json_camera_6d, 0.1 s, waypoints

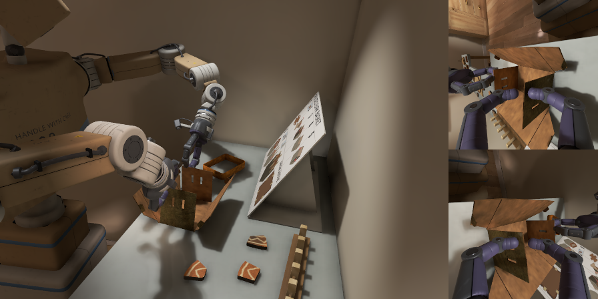R -136 96 741, 2 31 95, 40 -87 28, 14, tips 0 -16 130, 0 15 130. L -104 55 828, -31 90 -32, 9 37 93, 14, tips 0 16 130, 0 -15 131. Base. Camera 495, 6 -91 -41
{"right": {"position": [-0.136, 0.096, 0.741], "rotation": [-0.915, -0.376, 0.145, 0.402, -0.872, 0.280], "gripper": 0.014, "thumb": [0.000, -0.016, 0.130], "index": [0.000, 0.015, 0.130]}, "left": {"position": [-0.104, 0.055, 0.828], "rotation": [-0.947, -0.255, 0.197, 0.095, 0.366, 0.926], "gripper": 0.014, "thumb": [0.000, 0.016, 0.130], "index": [0.000, -0.015, 0.131]}, "base": [0.000, 0.000, 0.000]}

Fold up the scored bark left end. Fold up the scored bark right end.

{"right": {"position": [-0.129, 0.095, 0.767], "rotation": [-0.915, -0.376, 0.146, 0.403, -0.872, 0.280], "gripper": 0.015, "thumb": [0.000, -0.016, 0.130], "index": [0.000, 0.015, 0.130]}, "left": {"position": [-0.101, 0.054, 0.831], "rotation": [-0.947, -0.255, 0.197, 0.094, 0.364, 0.927], "gripper": 0.015, "thumb": [0.000, 0.015, 0.130], "index": [0.000, -0.015, 0.130]}, "base": [0.000, 0.000, 0.001]}
